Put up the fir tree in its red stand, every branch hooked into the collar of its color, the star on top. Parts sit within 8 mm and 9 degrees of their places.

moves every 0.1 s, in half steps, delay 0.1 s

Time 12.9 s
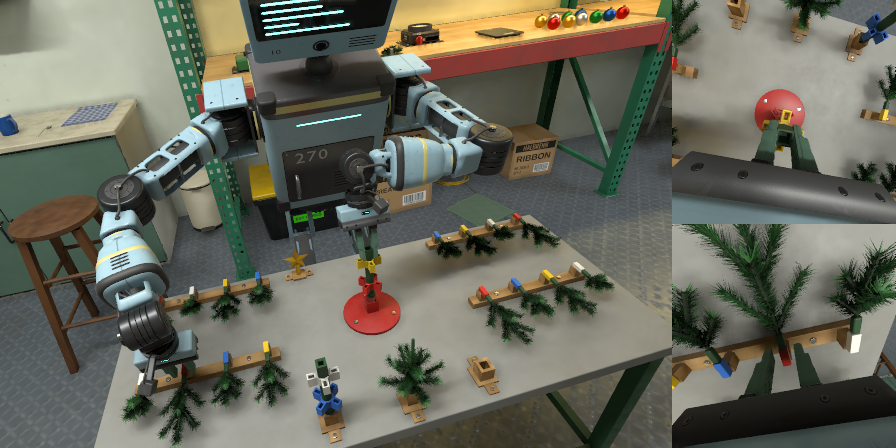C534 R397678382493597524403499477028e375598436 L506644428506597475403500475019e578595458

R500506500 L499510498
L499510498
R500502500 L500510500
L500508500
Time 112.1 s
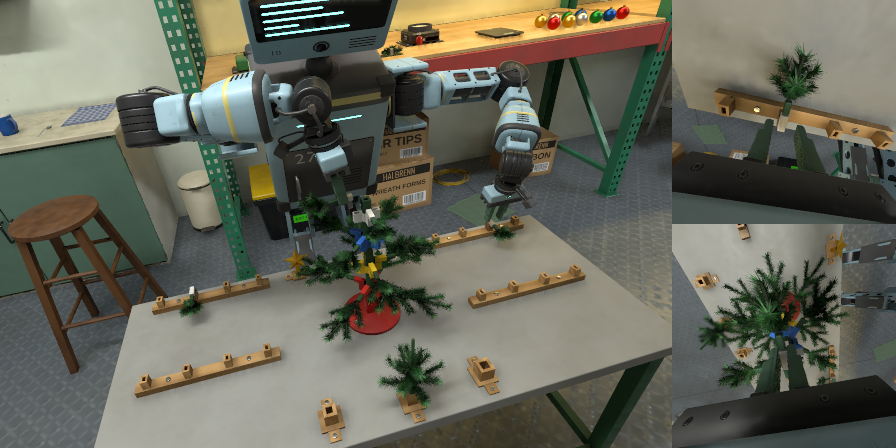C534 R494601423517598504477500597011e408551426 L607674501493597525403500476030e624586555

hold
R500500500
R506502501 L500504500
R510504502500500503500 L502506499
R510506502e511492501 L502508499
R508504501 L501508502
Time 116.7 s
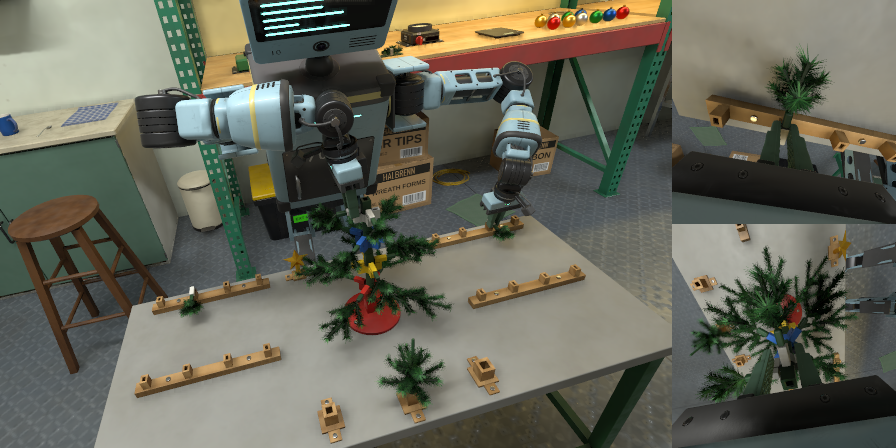C534 R498609424509600503477500597030e417552425 L607680501493597525403500476011e625585551

R499484498 L500484500
R497472500 L500472500
R496464501500498500500 L499460498
R481458502500492500500 L489446493500492500500
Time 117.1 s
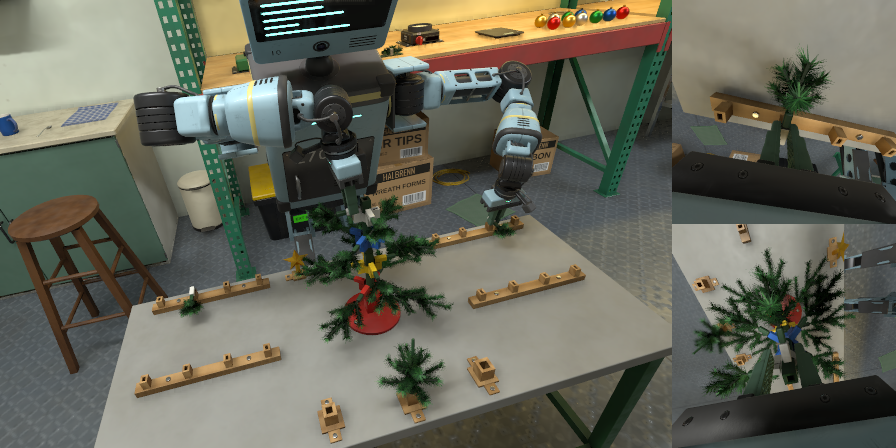C534 R498606424509600503477500597030e416550425 L607677501493597525403500476011e625585553

R460456504502484499500 L476434483500484500500
R428466510502472496500 L459426469500474500500
R402480516502462496500e402508516 L442420454500464500500
R390498517502458496500e393522520 L430420446500460500500
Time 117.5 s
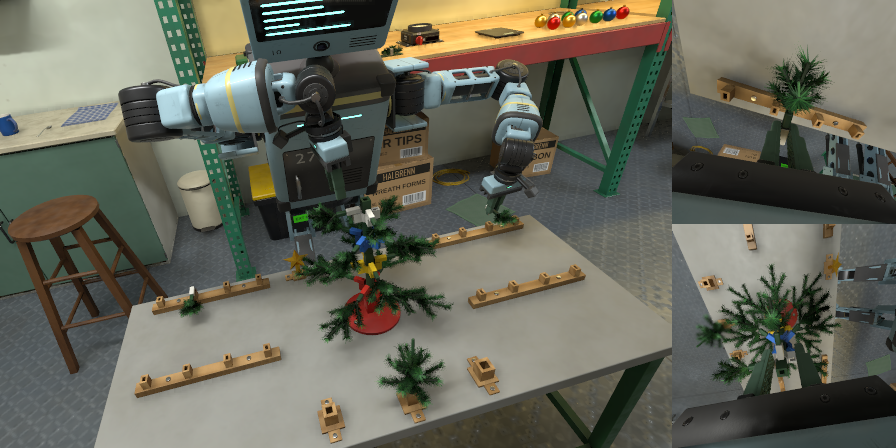C534 R489597426510599504465499594030e407549427 L602663497491597523407500464011e624585555

R387512517503458497500e394534525 L428426443499458498500
R387526517503458497500e394542532 L426430441499458498500
R389534519503460497500 L425430440500460500500
R391544519503462497500 L424434438500460500500
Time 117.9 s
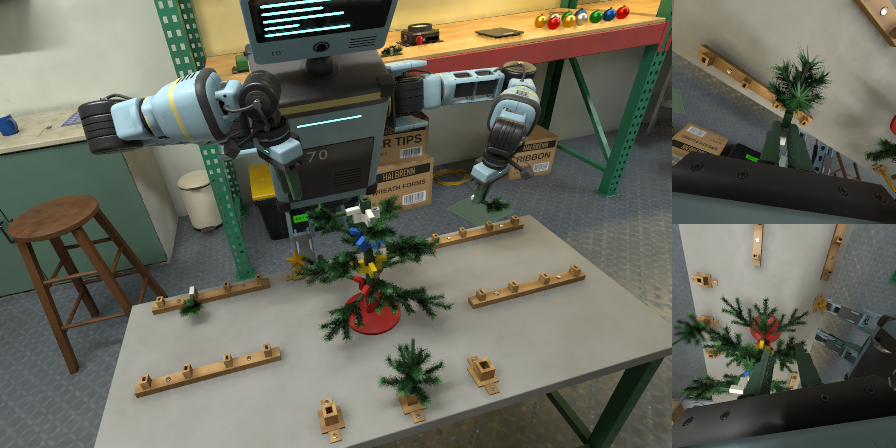C534 R465599430511599509437500578030e383556433 L586646485485597519422501437011e627582544

R395552516503462497500 L423436437500458500500e504464417
R397558517504462499500 L423436437498458501500e496460416
R400562517504464499500 L423438437497458500500e489458411
R403568517504466499500 L421442435499458498500e481456407
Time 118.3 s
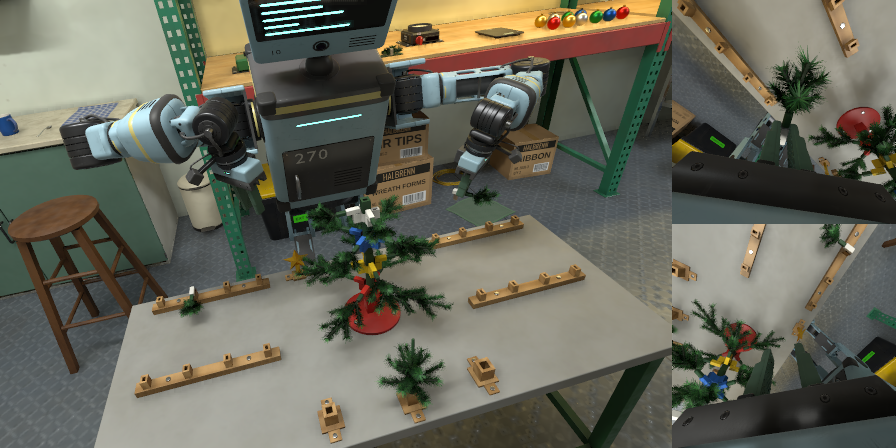C534 R441610434510598514417500556030e362567445 L569631471481597514445501416011e627575525

R405572516504466499500 L421440435500458500500e472450409
R407576516502466499500 L418444435500458500500
R410578516502466499500 L418446435500460500500
R413580514503468500500 L420446434500460500500
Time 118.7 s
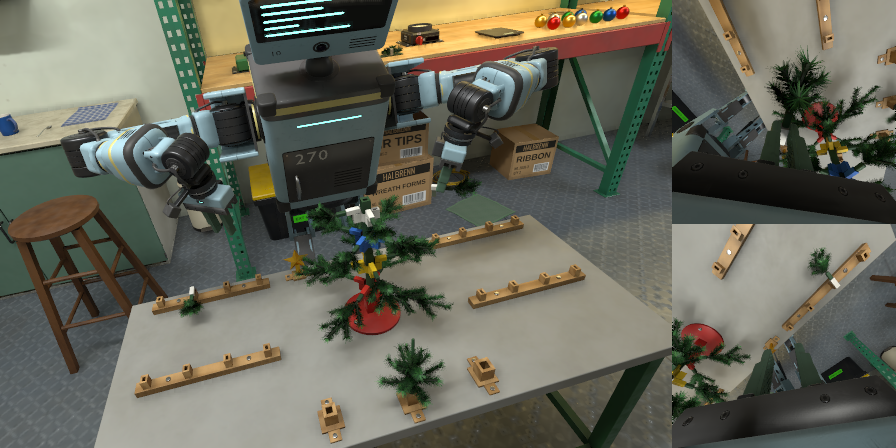C534 R420626438506598519406500533030e348578463 L551618457479597507474501403011e621564504

R415584513503468500500 L419448432500458500500
R418588513503468500500 L419452432499458498500
R422590512503468500500 L419458432499460498500e432452432
R426594511503468500500 L426466441500468500500e433456443
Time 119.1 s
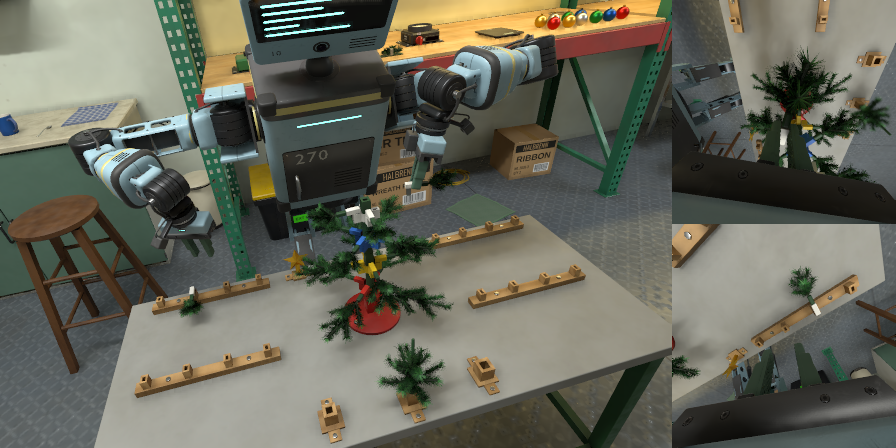C534 R401645442501597523400499509030e341583478 L533607442479598501506502400011e608554486

R431594510503468500500 L440478451500476500500
R445586509502472499500 L458494464500486500500
R461572506502476499500 L477506478
R480550504500482500500 L491508492
